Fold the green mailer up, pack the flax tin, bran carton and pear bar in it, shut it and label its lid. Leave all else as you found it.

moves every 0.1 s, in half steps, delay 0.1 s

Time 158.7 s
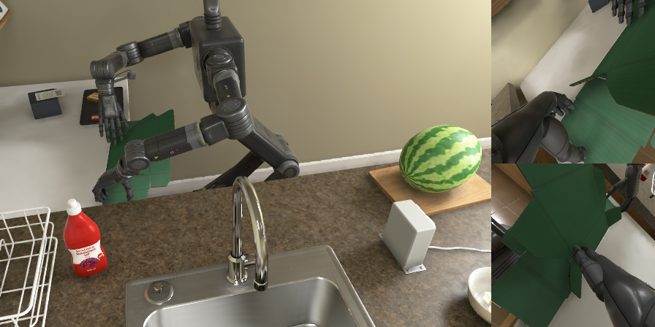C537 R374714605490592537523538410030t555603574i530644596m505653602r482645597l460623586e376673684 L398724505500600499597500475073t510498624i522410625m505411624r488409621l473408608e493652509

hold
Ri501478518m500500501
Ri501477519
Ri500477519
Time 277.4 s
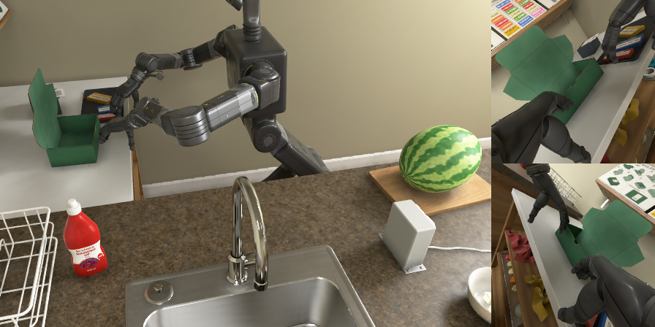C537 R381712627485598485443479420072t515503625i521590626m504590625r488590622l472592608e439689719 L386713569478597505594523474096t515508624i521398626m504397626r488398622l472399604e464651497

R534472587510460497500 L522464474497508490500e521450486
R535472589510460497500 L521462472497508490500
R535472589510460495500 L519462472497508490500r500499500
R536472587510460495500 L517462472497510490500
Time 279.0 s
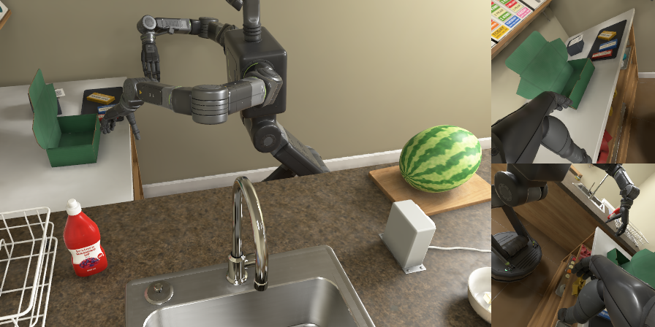C537 R403696681500600500524500403072t515503625i521590626m504591625r488590622l472592608e458662742 L397692552500600500590500456096t515512623i521395624m504393626r488393621l472396603e478631490

hold
L502498498
L502498496
hold
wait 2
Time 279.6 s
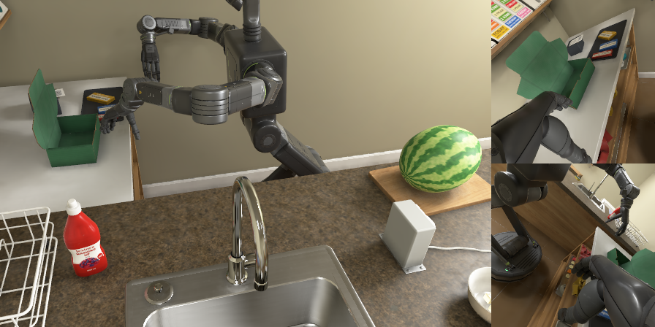C537 R403697681500600500523500403072t515503625i521590626m504591625r488590622l472592608e458662742 L397692552500600500590500456096t515512623i521395624m504393626r488393621l472396603e478631490

B501500500
B507500503
B519501508
L496502498500500498500 B533502513
B545502517
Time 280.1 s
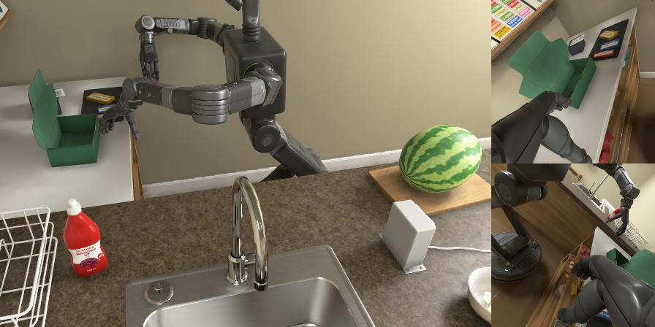C537 R400696679499600500524500403072t515503625i521590626m504591625r488590622l472592608e453662741 L396691550499600500590501457096t515512623i521395624m504393626r488393621l472396603e476631489

B553502521
B555502522
L502496498 B553503521
B548503519
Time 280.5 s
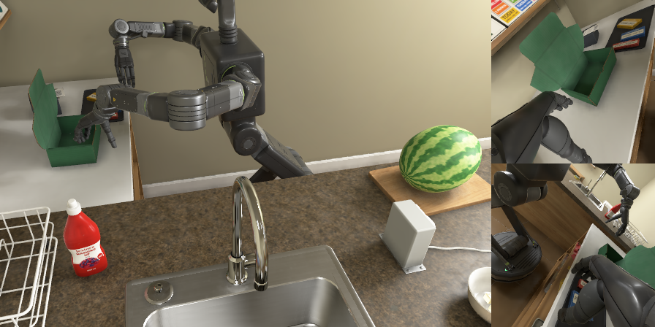C537 R374697666500600500530500405072t515503625i521590626m504591625r488590622l472592608e425662731 L377693537501600500593499463096t515512623i521395624m504393626r488393621l472396603e462631481

B539502516
B527501511
B514500506
hold
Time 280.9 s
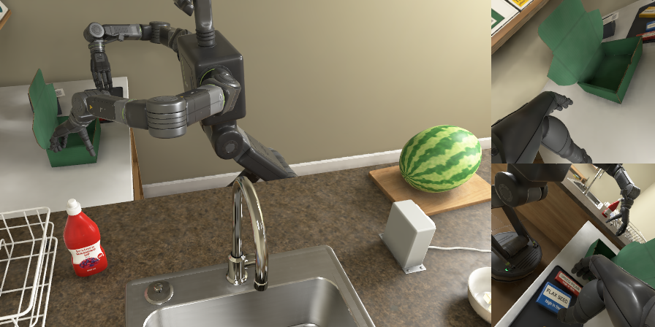C537 R355697654500600500535500406072t515503625i521590626m504591625r488590622l472592608e404661722 L365693525500600500595500467096t515512623i521395624m504393626r488393621l472396603e453631474

hold
hold
hold
hold
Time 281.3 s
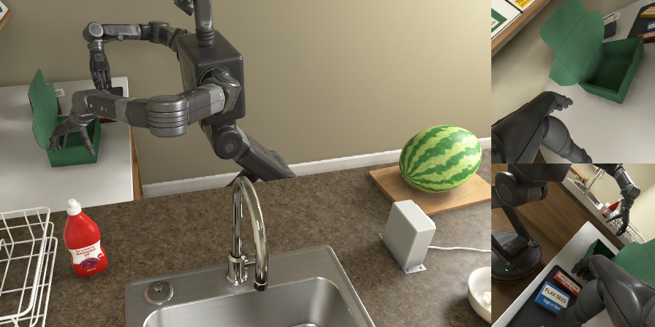C537 R356696654500600500535500406072t515503625i521590626m504591625r488590622l472592608e403661721 L365692526500600500595500468096t515512623i521395624m504393626r488393621l472396603e452631473

hold
hold
hold
R506534503
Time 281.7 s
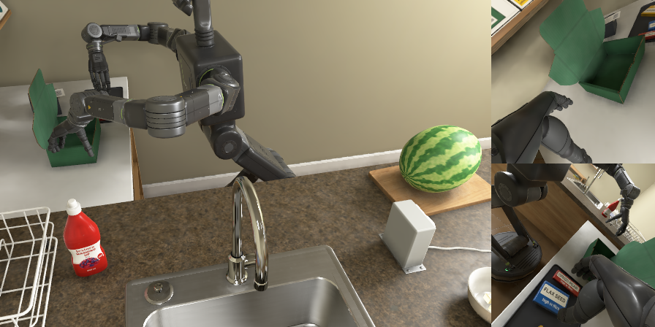C537 R355697654500600500535500406072t515503625i521590626m504591625r488590622l472592608e402662721 L364692525500600500595500468096t515512623i521395624m504393626r488393621l472396603e452631474

R509572505500498500500
R509594507
R507588505
R504574504
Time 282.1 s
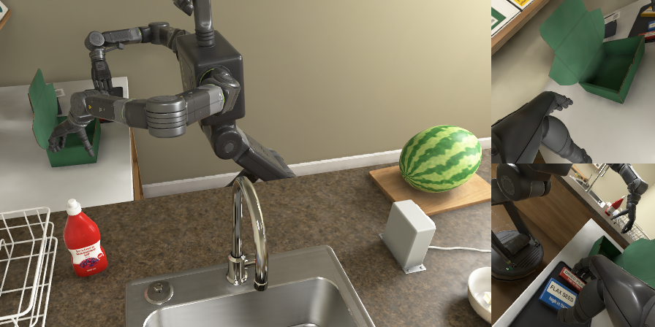C537 R356708655500600500536500407072t515503625i521590626m504591625r488590622l472592608e404662722 L365692525500600500595500468096t515512623i521395624m504393626r488393621l472396603e452631474

R504556502
R502534500
R502522498
R502514498
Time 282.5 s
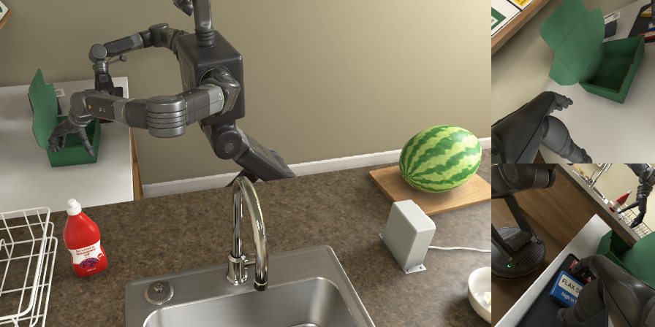C537 R356720655500600500536500407072t515503625i521590626m504591625r488590622l472592608e405665722 L365692525500600500595500468096t515512623i521395624m504393626r488393621l472396603e452631474

R502512498
R502508500
hold
hold
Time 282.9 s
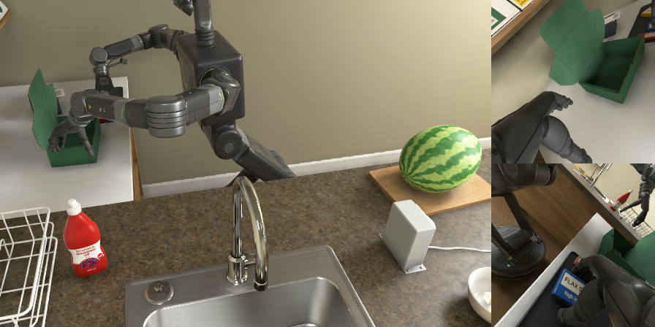C537 R356723655500600500536500407072t515503625i521590626m504590625r488590622l472592608e405666722 L365692525500600500595500468096t515512623i521395624m504393626r488393621l472396603e452631474

hold
Rt500502500i500499500m500497500r500497500l500492501
Rt500504500i500496500m500495500r500495500l500490502
Rt500504500l500492501
Rt500504500i500496500m500495500r500495500l500494500
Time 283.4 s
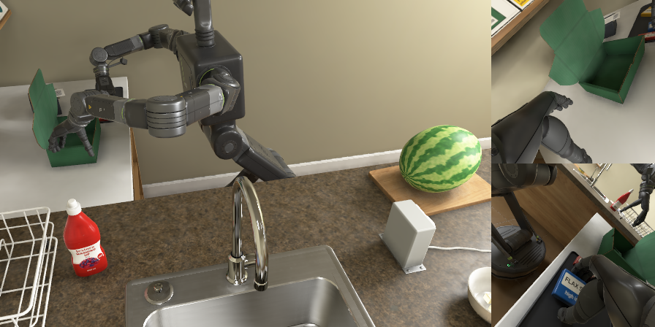C537 R356723655500600500536500407069t515505625i521588626m504589625r488588622l472585609e405666722 L365692525500600500595500468096t515512623i521395624m504393626r488393621l472396603e452631474

Rt500504500i500496500m500495500r500495500l500495500
Rt500504500i500496500m500495500r500495500l500495500
Rt500504500i500496500m500495500r500495500l500494500
Rt500504500i500496500m500495500r500495500l500495500
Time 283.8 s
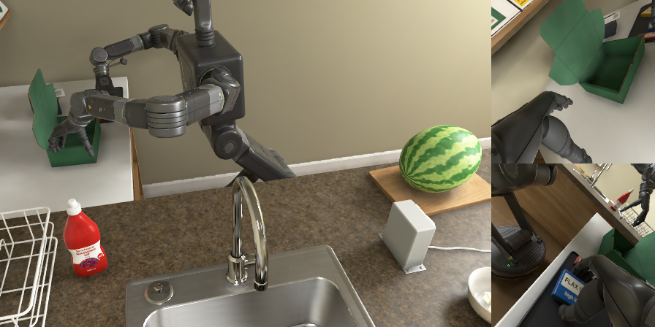C537 R356723655500600500536500407059t515509625i521583626m504583625r488582622l472578609e405666722 L365692525500600500595500468096t515512623i521395624m504393626r488393621l472396603e452631474

Rt500499500i500496500m500495500r500499500l500495500
Ri500495500m500501500r500501500l500495500
Ri500495500m500501500l500495500
Rt500502500i500499500m500499500r500499500l500504500
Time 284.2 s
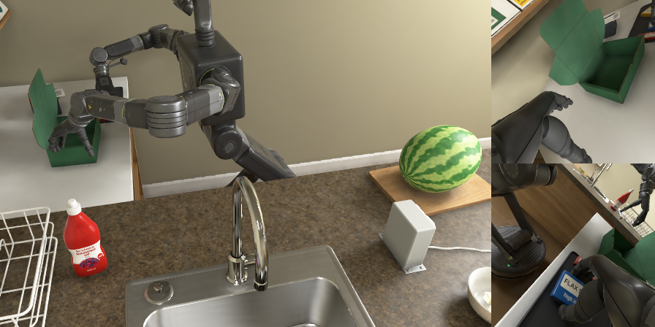C537 R356723655500600500536500407056t515508625i521580626m504579625r488580622l472571609e405666722 L365692525500600500595500468096t515512623i521395624m504393626r488393621l472396603e452631474

Rt500509499i500497499m500496499
Rt501516499i500494499m500495499
Rt501519498i500491499m500495499r500498499
Ri500490499r500497499
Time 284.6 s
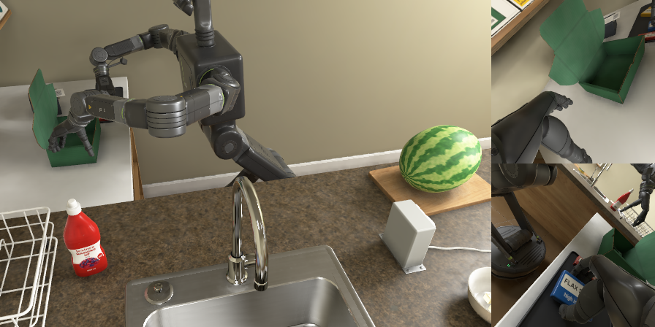C537 R356723655500600500536500407054t515510624i521579625m504579625r488579622l472575609e405666722 L365692525500600500595500468096t515512623i521395624m504393626r488393621l472396603e452631474

Rt501518498i500488499m500493499l500499500
Rr500498500
Rt500518498
hold
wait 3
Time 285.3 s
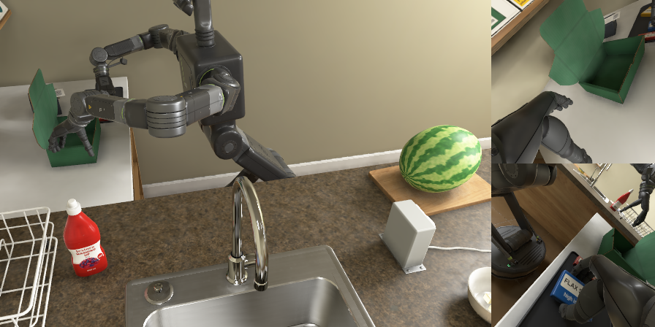C537 R356723655500600500536500407053t516511624i521579626m504578625r488579621l472574609e405666722 L365692525500600500595500468096t515512623i521395624m504393626r488393621l472396603e452631474

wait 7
R502492500
R502464498
R498430496
R483412488500504502500
R463414475500510500500
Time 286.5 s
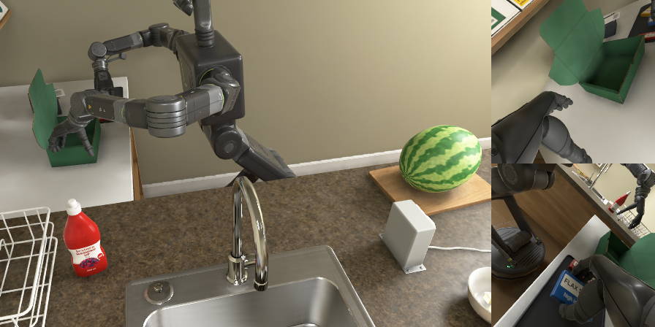C537 R356715655500600500536500407053t515510624i521578626m504578625r488579621l472574609e405664722 L365692525500600500595500468096t515512623i521395624m504393626r488393621l472396603e452631474

R440430462500516500500
R423444449500520500500
R419456431502520500500e423538427
R428464416502518500500
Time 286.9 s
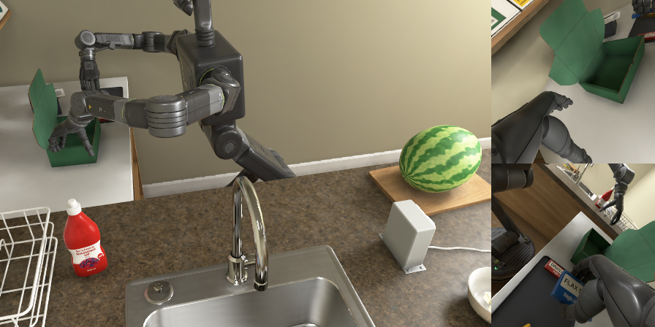C537 R343702647500600500525500403053t515510624i521578626m504578625r488578621l472574609e396670715 L365692525500600500595500468096t515512623i521395624m504393626r488393621l472396603e452631474

R452476400500514502500t499519498r500498500
R477486388500510502500
R501494383500504502500 L504498500
R515498382
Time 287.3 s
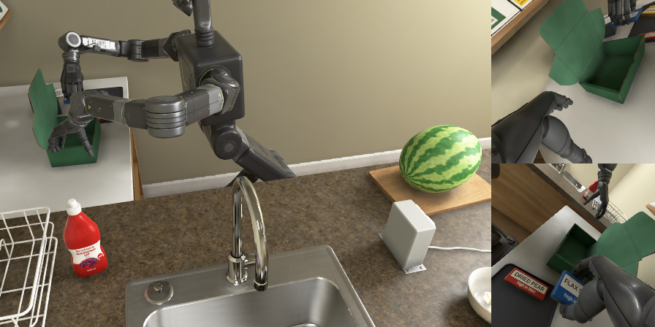C537 R334698627500600500517500401053t515510624i521578626m504578625r488579622l472574609e382675700 L364692525500600500595500468096t515512623i521395624m504393626r488393621l472396603e452631474

R521500381498498502500
R523502381498496502500
R523502383
R522502389500498500500
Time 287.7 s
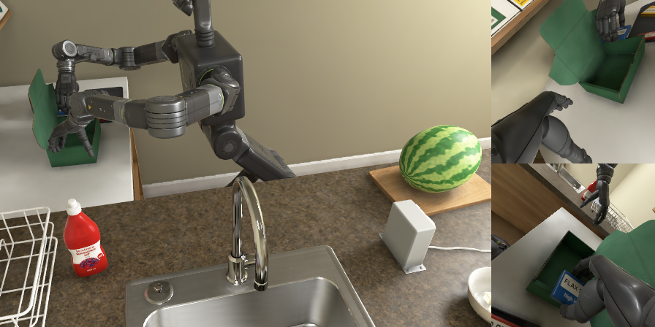C537 R337699604500600500518500402053t514510624i521578626m504578625r488579622l472574609e375679685 L365692525500600500595500468096t515512623i521395624m504393626r488393621l472396603e452631474

R515500426
R507498471
hold
hold
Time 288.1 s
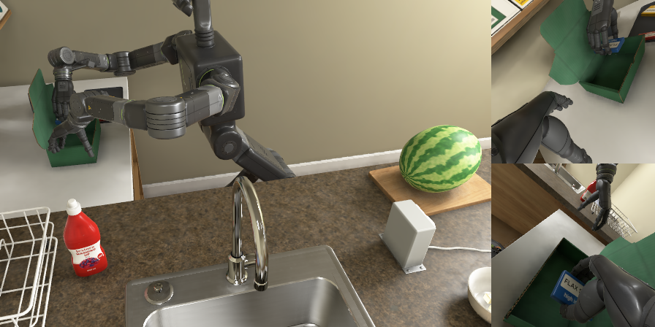C537 R340699592500600501519501402053t514510624i521578626m504578625r488579622l472574609e371680674 L365692525500600500595500468096t515512623i521395624m504393626r488393621l472396603e452631474

hold
hold
R501538506e509512511
R499578510e518528518
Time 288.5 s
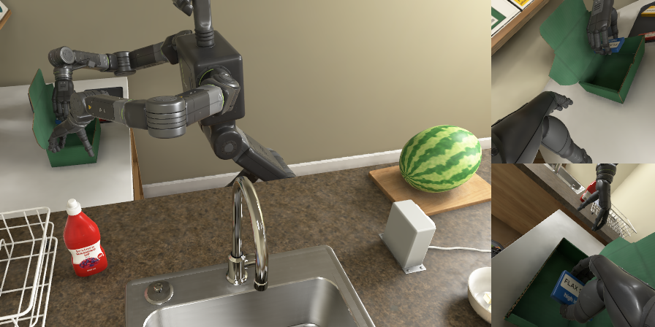C537 R339700592500600500519500402053t514510624i521578626m504578625r488579622l472574609e371680674 L365692525500600500595500468096t515512623i521395624m504393626r488393621l472396603e452631473

R501602510e524540516
R501596506e523538508
R502576502e518530504
R502550500
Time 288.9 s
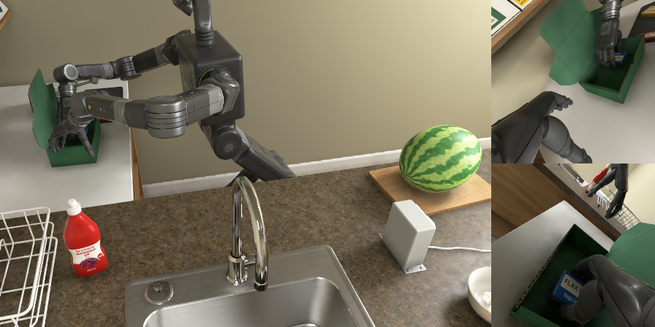C537 R339719594500600500519500402053t514510624i521578626m504578625r488579622l472574609e375686677 L364692525500600500595500468096t515512623i521395624m504393626r488393621l472396603e452631474

R502522500t501519498
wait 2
Rt501514499i500492499m501495499
Rt500505500i500497500m500498500r500499500
Rt500499500i500501500m500501500r500501500l500501500
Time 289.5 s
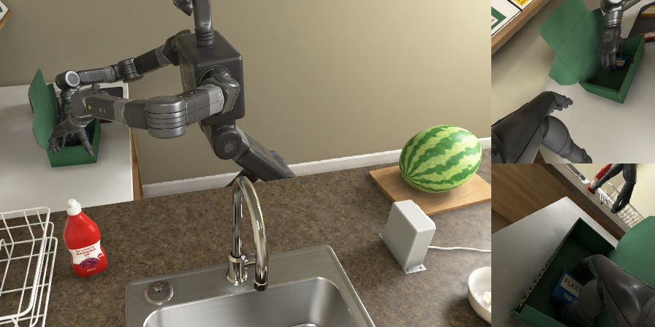C537 R339723593500600500519500402053t515510624i521578626m504578625r488578622l472574609e376689677 L365692525500600500595500468096t515512623i521395624m504393626r488393621l472396603e452631474

Rm500502500r500502500l500502500
Rt500499500i500502500m500502500r500503500l500503500
Rt500498500i500503500m500503500r500503500l500503500
Rt500495500i500508500m500506500r500507500l500507500
Rt500491500i500512500m500511500r500511500l500517498
Rt500494500
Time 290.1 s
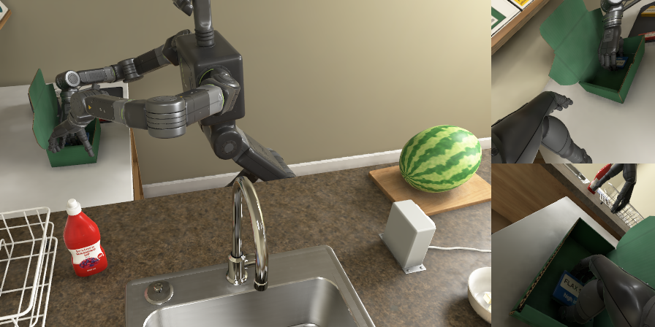C537 R339723593500600500519500402062t515506624i521583626m504583625r487583622l472579609e376689677 L365692525500600500595500468096t515512623i521395624m504393626r488393621l472396603e452631474

Rt500498500
R502492502r500502500
R502456502
R500414502l500499500
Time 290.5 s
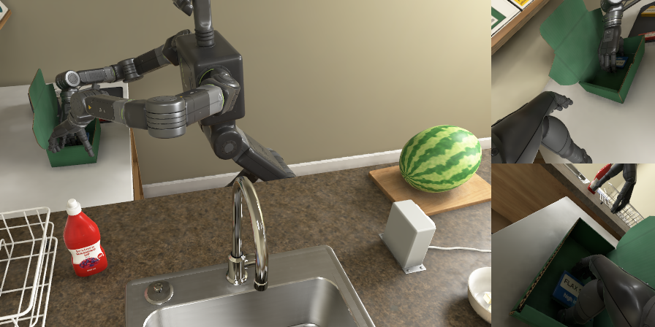C537 R339723593500600500519500402076t515501624i521593626m504592625r487592622l472594607e376689677 L365692525500600500595500468096t515512623i521395624m504393626r488393621l472396603e452631474

R499390510
R498392524l500499501
R493416555
R488446584
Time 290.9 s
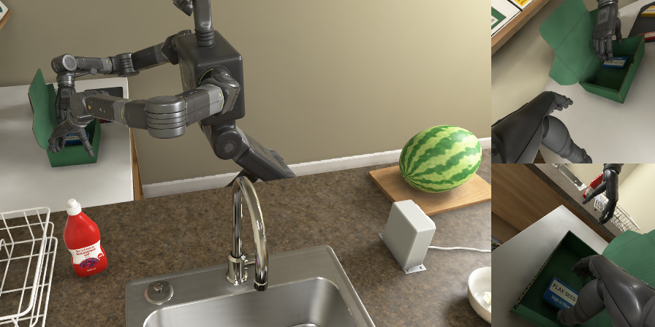C537 R339705595499600500519500402076t515501624i521593626m504592625r487593622l472593607e373682678 L365692525500600500595500468096t515512623i521395624m504393626r488393621l472396603e452631474

R484474606500502500500l500501500
R483488612
R483496612500502498500
R483496612500504498500
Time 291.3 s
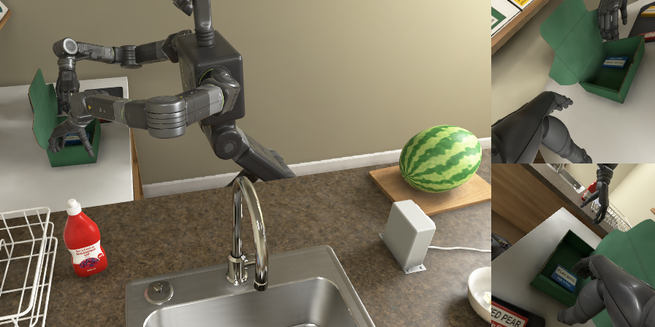C537 R336698614499600500518500402076t515501624i521593626m504592625r487593622l472593608e377678690 L365692525500600500595500468096t515512623i521395624m504393626r488393621l472396603e452631474

R486498610500506500500e539476567
R489498614502510500500
R497500615502518500500
R505500612500528500500
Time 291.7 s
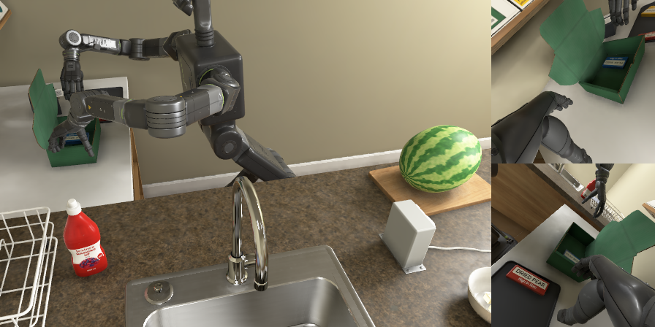C537 R333698636500600500514500401076t515501624i521593626m504592625r487593622l472593608e384673703 L364692525500600500595500468096t515512623i521395624m504393626r488393621l472396603e452631474

R512502603500534500500
R517504597500538500500
R519504593500540500500
R519504593500540500500
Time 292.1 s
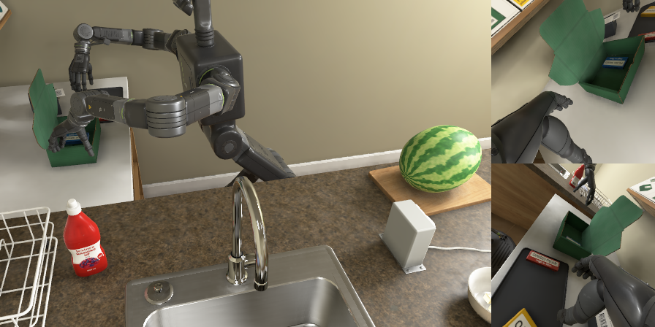C537 R334699657500600500492500400076t515501624i521593626m504592625r487593622l472593608e398666718 L365692525500600500595500468096t515512623i521395624m504393626r488393621l472396603e452631474

R519502593502540500500
R518502587502538500500e567382528
R513500557500524500500
R506500526
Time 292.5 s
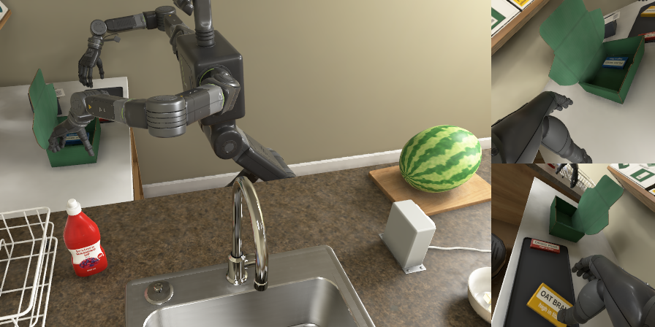C537 R338700675500600500466500406076t515501624i521593626m504592625r487593622l472593608e414644727 L365692525500600500595500468096t515512623i521395624m504393626r488393621l472396603e452631474

R500500504500502500500
R500498498
hold
hold
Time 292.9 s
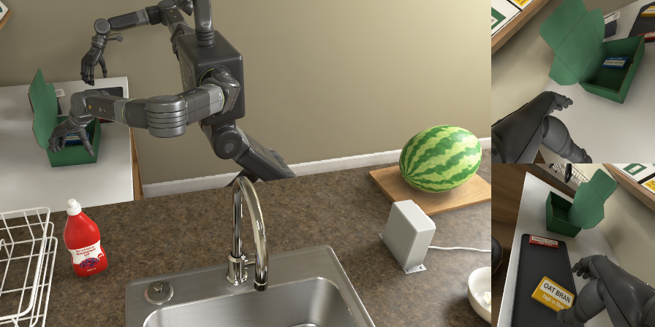C537 R338700679500600500461500408076t515501624i521593626m504592625r487593622l472593608e416640728 L365692525500600500595500468096t515512623i521395624m504393626r488393621l472396603e452631474

hold
hold
R502498496
hold
hold
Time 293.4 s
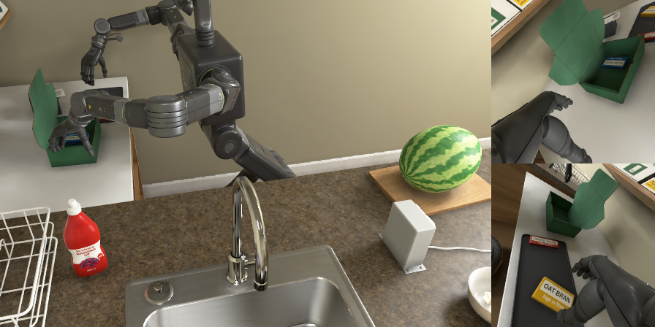C537 R338700678500600500461500408076t515501625i521593626m504592625r487593622l472593608e416640728 L365692525500600500595500468096t515512623i521395624m504393626r488393621l472396603e452631474

hold
R502538496
R501576494
R501590494
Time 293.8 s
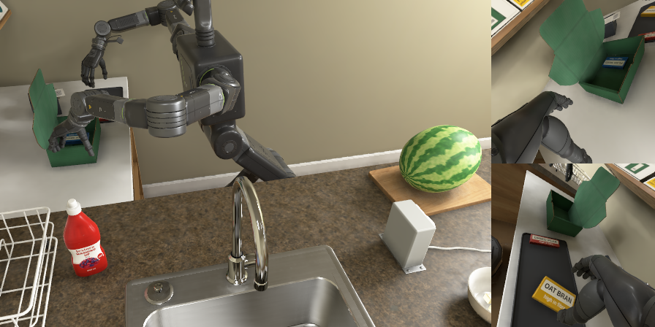C537 R338705678500600500461500408076t515501624i521593626m504592625r487593622l472593608e416641728 L365692525500600500595500468096t515512623i521395624m504393626r488393621l472396603e452631474

R502580496
R502566498
R502554498
R502532500
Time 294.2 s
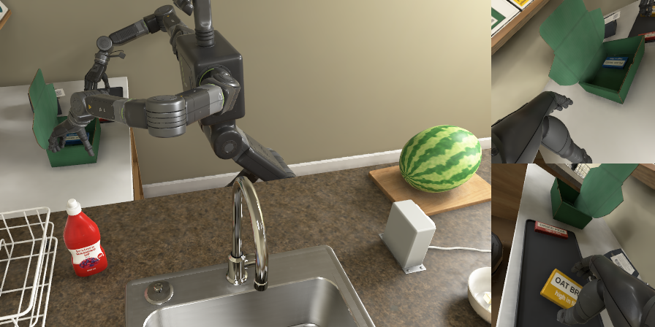C537 R338720678500600500461500408076t515501625i521593626m504592625r487593622l472593608e413647727 L365692525500600500595500468096t515512623i521395624m504393626r488393621l472396603e452631474

hold
hold
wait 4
R500498500
hold
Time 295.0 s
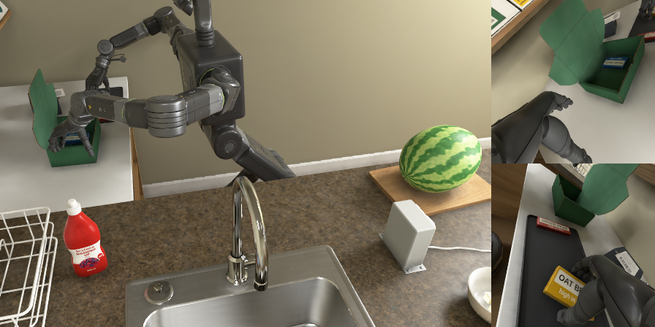C537 R338723678500600500461500408076t515501624i521593626m504592625r487593622l472593608e412648727 L365692525500600500595500468096t515512623i521395624m504393626r488393621l472396603e452631474

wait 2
Rt500504500i500497500m500495500r500496500l500495501
hold
Rt500504500i500497500m500495500r500496500l500495501
Rt500504500i500497500m500495500r500495500l499499499
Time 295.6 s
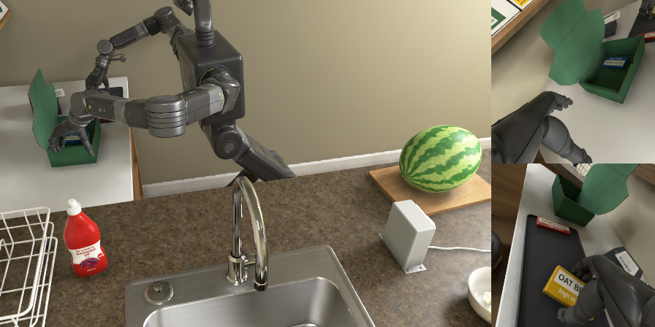C537 R338723678500600500461500408070t515504624i521590626m504588625r487589622l473585610e412649727 L365692525500600500595500468096t515512623i521395624m504393626r488393621l472396603e452631474

Rt500504500i500497500m500495500l499501499
Rt500504500i500497500m500495500r500495500l499503498
Rt500504500i500497500m500495500r500495500l499504498
Rt500504500i500497500m500495500r500495500l499504498
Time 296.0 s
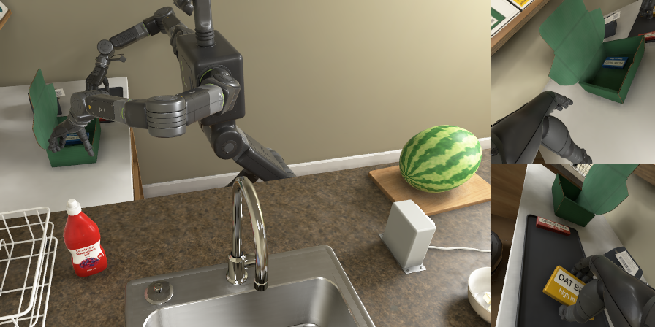C537 R338723678500600500461500408061t515509625i521587626m504583625r487584622l473582611e412649727 L365692525500600500595500468096t515512623i521395624m504393626r488393621l472396603e452631474

Rt500504500i500496500m500495500r500495500l499508498
Rt500499500m499500500r500495500
Ri500496500m500501500r500500499
Ri500496500r500501500
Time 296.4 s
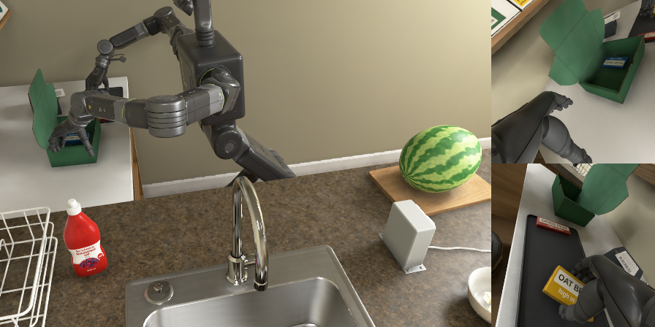C537 R338723678500600500461500408058t515509625i521583626m504580625r487579622l472589609e412649727 L365692525500600500595500468096t515512623i521395624m504393626r488393621l472396603e452631474

Ri500496500
Ri500495500
Ri500499500
Rt500507500i500498500m500498500r500499500
Rt501514499i500495499m500496499r500498500
Rt501519498i500491499m500495499r500497499
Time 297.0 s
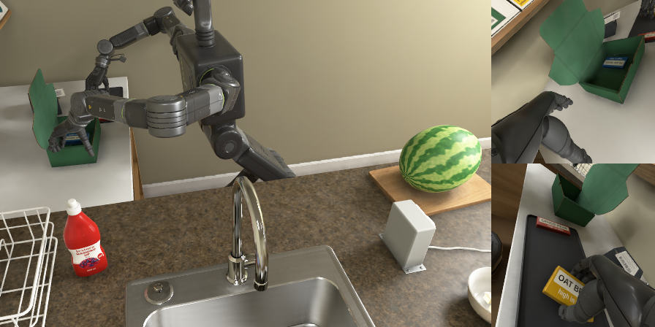C537 R338723678500600500461500408056t515509625i521580626m504581625r487580622l472590609e412649727 L365692525500600500595500468096t515512623i521395624m504393626r488393621l472396603e452631474

hold
Rt500518498i500488498m500494499
hold
hold
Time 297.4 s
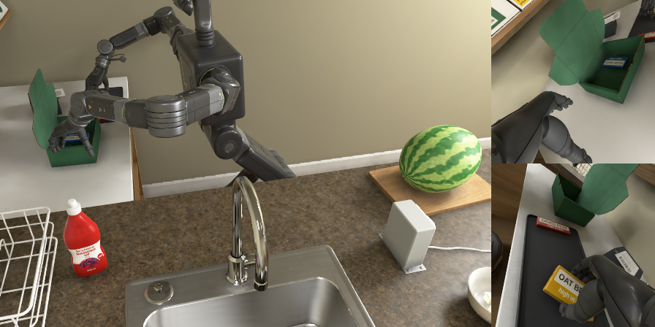C537 R338723678500600500461500408053t516512624i521580625m504580625r487579621l472590609e412649727 L365692525500600500595500468096t515512623i521395624m504393626r488393621l472396603e452631474

hold
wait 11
R502480498
R502450498
R499424488500494500500
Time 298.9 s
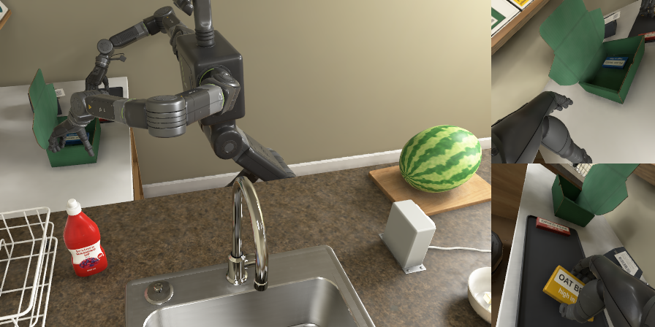C537 R338721678500600500461500408053t515512624i521579625m504579625r487579621l472590609e412648727 L365692525500600500595500468096t515512623i521395624m504393626r488393621l472396603e452631474

R497418470500488500500
R493428446500478500500
R489442425500470500500
R487456411500464500500
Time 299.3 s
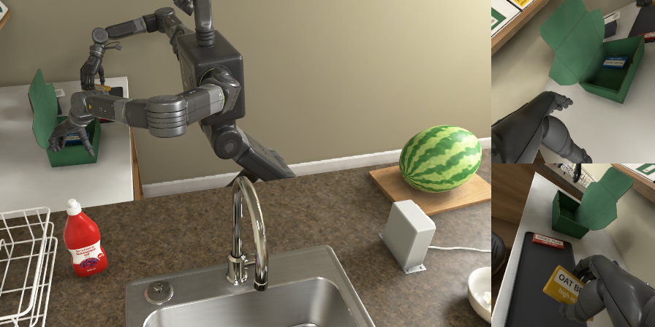C537 R337707671500600500471500404052t515512624i521579625m504579625r487579621l472590609e412649727 L365692525500600500595500468096t515512623i521395624m504393626r488393621l472396603e452631474

R485466407500462500500
R487472401500462500500
R490476396500464500500
R498478392500468500500
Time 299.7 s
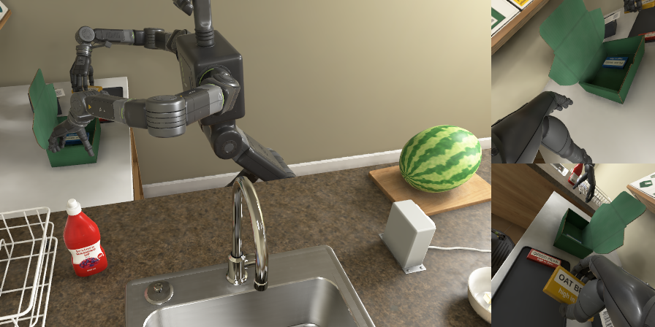C537 R334701653500600500496500400053t515512624i521579625m504579625r487579621l472590609e398667717 L364692525500600500595500468096t515512623i521395624m504393626r488393621l472396603e452631474

R502482391500474500500
R508486391500480502500
R514490390500486502500
R518496392500492500500
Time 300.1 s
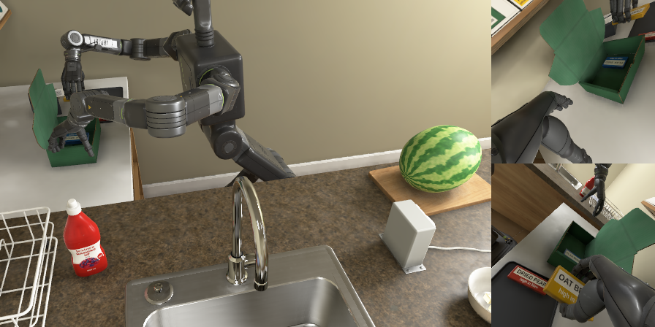C537 R334698631500600500513500401052t515512624i521579625m504579625r487579621l472590609e384675702 L364692525500600500595500468096t515512623i521395624m504393626r488393621l472396603e452631474

R522498391500496500500e464512439
R522500391e466510439
R524500391498498502500
R524500391
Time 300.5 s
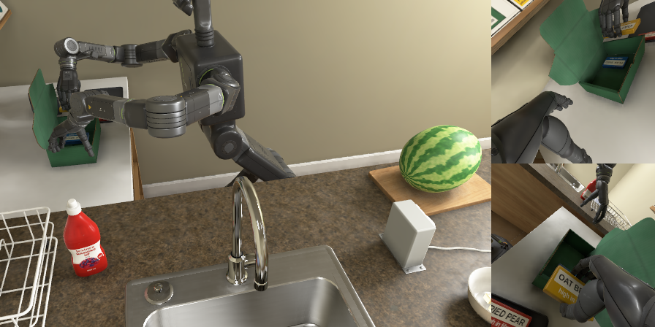C537 R337698610500600501516501401053t515512624i521579625m504579625r487579621l472590609e376677690 L365692525500600500595500468096t515512623i521395624m504393626r488393621l472396603e452631474

R524500391
R522500393500498500500
R522500393
R522500393
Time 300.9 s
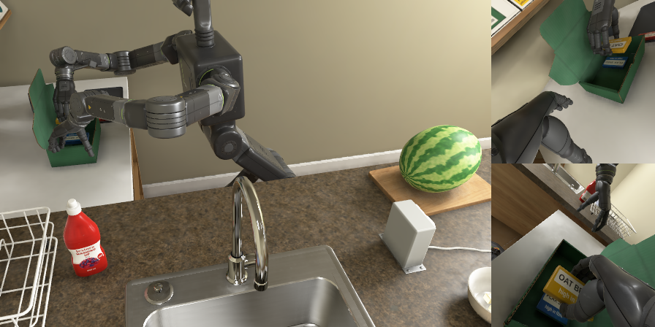C537 R341699588500600501518501402053t515512624i521579625m504579625r487579621l472590609e371680675 L365692525500600500595500468096t515512623i521395624m504393626r488393621l472396603e452631474

R524500391
R520500416
R512498457
hold
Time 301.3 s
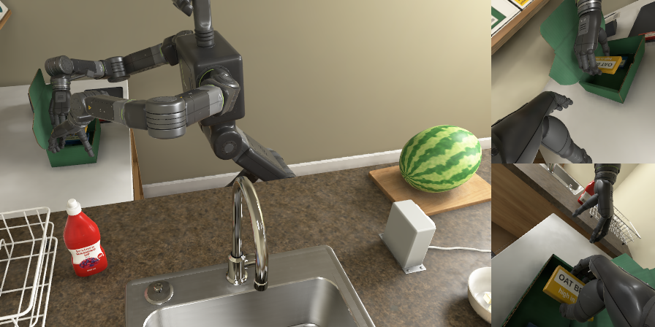C537 R345699569500600501518501402052t515512624i521579625m504579625r487579621l472590609e367680658 L365692525500600500595500468096t515512623i521395624m504393626r488393621l472396603e452631474

R500498504498498500500
hold
hold
R499536508
